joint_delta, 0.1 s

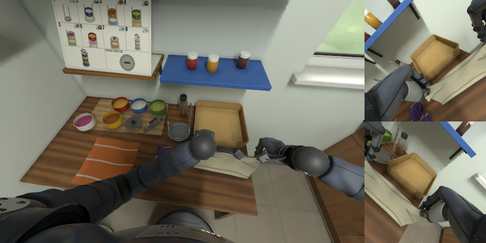R joints 31 74 -59 133 30 -59 61, 413 -265 204, -1 0 -100, 99 13 -1, 0, tips 15 39 125, 22 52 126, 4 51 126, -12 47 122, -28 49 109. L joints 23 3 -56 115 -7 -101 47, 417 -51 205, -1 -1 -100, -99 14 1, 0, tips 15 -40 124, 21 -53 126, 4 -53 125, -13 -47 122, -28 -49 109. Torso joints 846. Base. Head 8 52. Camera 124 10 751, 61 9 -79, 14 -99 0

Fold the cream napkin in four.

R516520515529535481496500t501519493i499489496m501495497r500500500l500500500 L512486505524503457490500t501486495i499509497m500504498l500500500 B500500500 E501500
